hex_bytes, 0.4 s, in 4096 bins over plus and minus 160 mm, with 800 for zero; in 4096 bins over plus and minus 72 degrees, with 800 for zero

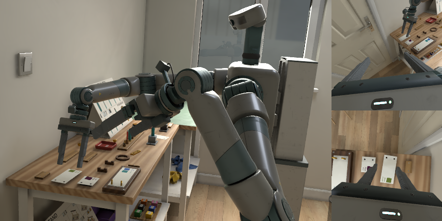R -328 505 1255, -8 94 -34, -97 1 26, 70. L -110 261 881, -69 60 40, 59 15 79, 128. Base. Camera 1349, 1 22 98, 100 -7 0

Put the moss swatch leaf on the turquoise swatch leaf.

7FC839852804800808733800800800800800800000800800800
